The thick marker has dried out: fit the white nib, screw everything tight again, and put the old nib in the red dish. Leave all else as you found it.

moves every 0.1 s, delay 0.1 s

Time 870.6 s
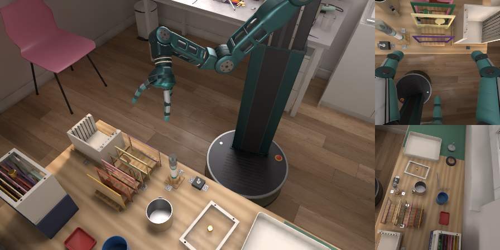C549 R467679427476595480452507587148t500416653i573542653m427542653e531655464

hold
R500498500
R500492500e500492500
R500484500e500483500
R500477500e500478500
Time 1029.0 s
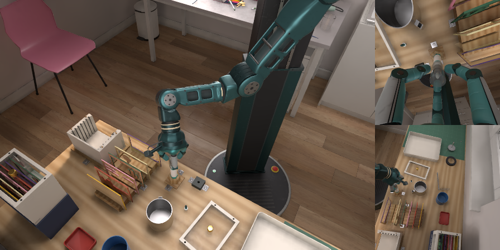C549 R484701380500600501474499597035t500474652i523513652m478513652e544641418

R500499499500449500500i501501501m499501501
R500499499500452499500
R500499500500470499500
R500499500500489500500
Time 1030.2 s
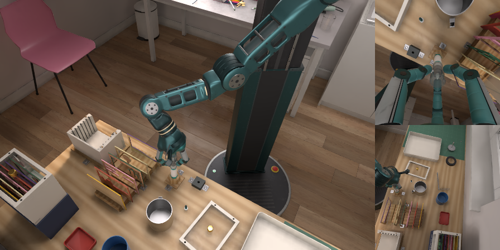C549 R484701380500600500416500554029t500478652i520511653m480511653e529629411

R500500500500504500500t500517493i479488489m521488489
R500500500500517500500t500519491i476486486m524486486
R500500500500532500500t500518491i478487487m522487487
R500500501500542500500t500516492i480488488m521488488
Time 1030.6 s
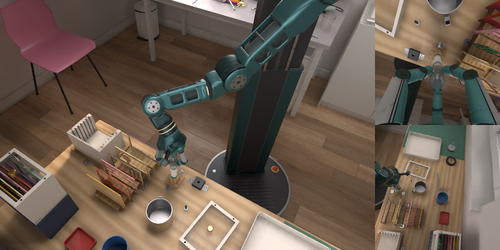C549 R483701380500600500427500569023t500480652i517510652m482510652e531631413

R501500501500548500500t500515493i481489490m520489489
R501500500500551500500t500514493i482490490m519489490
R501501500500552501500m518489490
R501501500500551501500t500514494i483490491
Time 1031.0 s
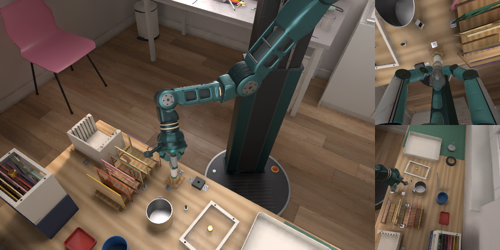C549 R483701380501600501491500600024t500480652i517510652m482510652e542641418

R501501500500551501500t500513494m518490490
R501501500500551501500
R501500500500548501500
R500500499500530501500
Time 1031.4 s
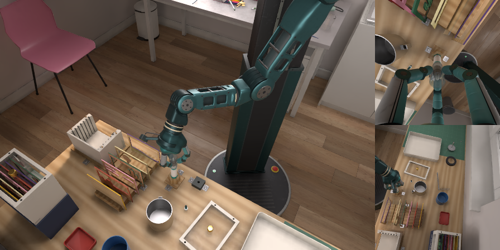C549 R484702380500600500562500579024t500480652i517510652m482510652e554647419

R500500499500511501500
R500500500
Ri484491491m517490491
Rt500510496i488493494m513492494
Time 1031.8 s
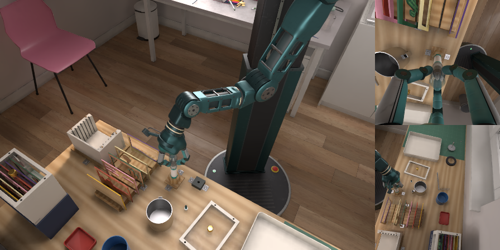C549 R483702380499600499575501566024t500480652i517510652m482510652e557648419

R500500500500499499500t500503499i496498498m505497498
Rt500499500i501500500m499500500
R500500501501499500500t500499500
R501500501501496500500t500498500i501501500m498501500
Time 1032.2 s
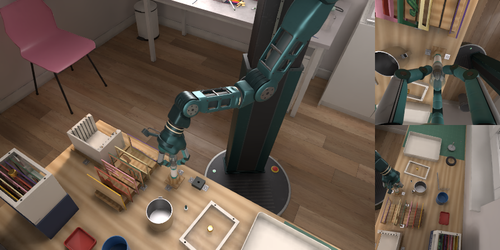C549 R483702380500600500575500567027t500478652i519511652m481511652e557648419

R501500500500483500500t500498500i502501500m498501500
R500500500500468500500t500497500i503502500m497502500
R500500500500457500500
R499500500500451500500
